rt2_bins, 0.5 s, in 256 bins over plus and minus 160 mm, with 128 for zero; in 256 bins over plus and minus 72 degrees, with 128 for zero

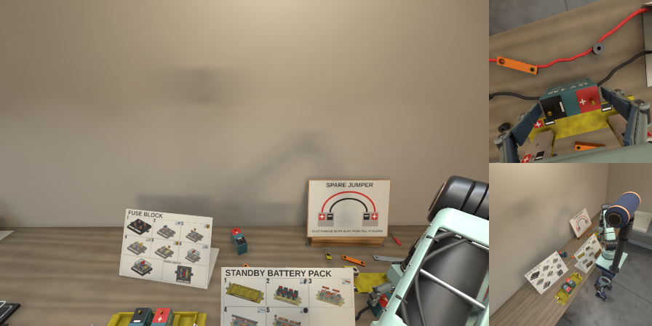R 330 -414 59, 0 0 -100, 0 100 0, 130. Base. Camera 12 135 797, 90 0 -44, 0 -100 0

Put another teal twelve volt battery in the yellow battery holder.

0 128 128 128 128 128 128 75 128 128 128
